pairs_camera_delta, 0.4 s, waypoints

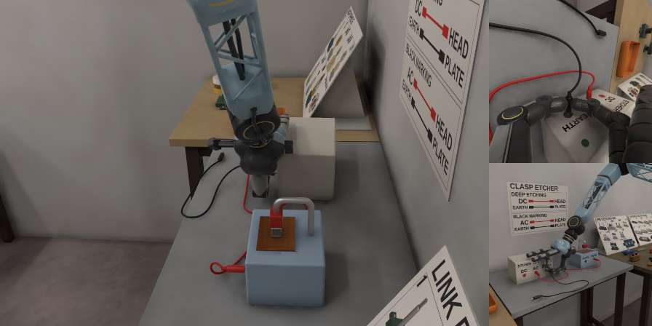R 47 18 1046, 13 39 91, 13 -92 37, 4, tips 0 -17 158, 30 122 160, 0 10 160, -30 126 155. Camera 547, -5 -88 -46

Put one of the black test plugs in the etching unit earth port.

position x=+3 y=+1 z=-1 rotation rx=+0.1 ry=-0.9 rz=-1.1 grip=-4 thumb thumb_x=+0 thumb_y=+3 thumb_z=-1 index index_x=+0 index_y=+2 index_z=-1 middle middle_x=+0 middle_y=-5 middle_z=-3 ring ring_x=+0 ring_y=-1 ring_z=+1
